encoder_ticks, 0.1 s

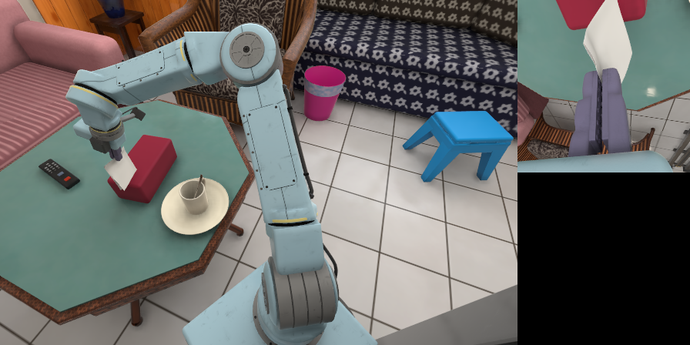R joints 31 49 74 98 -74 70 -88, 592 143 687, 20 14 -97, -79 -56 -25, 2. Torso joints 177. Base. Camera 0 137 1160, 51 -40 -76, -62 -78 0
2395,2606,2890,3163,1204,2841,1052,2,177,0,0,2048

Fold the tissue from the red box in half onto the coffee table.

2319,2607,2875,3176,1191,2878,1114,0,176,0,0,2048
